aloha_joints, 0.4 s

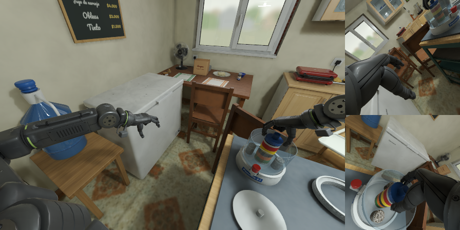R joints 100 33 -99 67 119 -59 -35, 631 -126 196, -1 -1 -100, 45 89 -2, 60, tips 12 3 105, 20 76 105, 5 76 106, -8 33 55, -18 33 48. L joints 107 99 -112 124 83 -33 2, 458 350 159, 28 -12 -95, -87 39 -30, 72, tips 12 3 104, 20 -81 105, 5 -82 105, -9 -34 55, -18 -33 50. Torso joints 690. Base. Head 30 35. Camera 129 44 557, 71 41 -58, 50 -87 0
[1.871, 1.734, -1.949, 2.160, 1.456, -0.573, 0.034, 0.89, 0.012, 0.003, 0.104, 0.020, -0.081, 0.105, 0.005, -0.082, 0.105, -0.009, -0.034, 0.055, -0.018, -0.033, 0.050, 1.739, 0.577, -1.724, 1.177, 2.069, -1.030, -0.614, 0.75, 0.012, 0.003, 0.105, 0.020, 0.076, 0.105, 0.005, 0.076, 0.106, -0.008, 0.033, 0.055, -0.018, 0.033, 0.048, 0.690, 0.000, 0.000, 0.000, 0.520, 0.618]

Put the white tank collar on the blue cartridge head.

[1.871, 1.736, -1.949, 2.163, 1.454, -0.572, 0.034, 0.89, 0.012, 0.003, 0.104, 0.020, -0.081, 0.105, 0.005, -0.082, 0.105, -0.009, -0.034, 0.055, -0.018, -0.033, 0.050, 1.671, 0.455, -1.629, 0.889, 2.228, -1.312, -1.129, 0.74, 0.012, 0.003, 0.105, 0.020, 0.075, 0.105, 0.005, 0.076, 0.106, -0.008, 0.033, 0.055, -0.017, 0.033, 0.050, 0.691, 0.000, 0.000, 0.000, 0.519, 0.619]
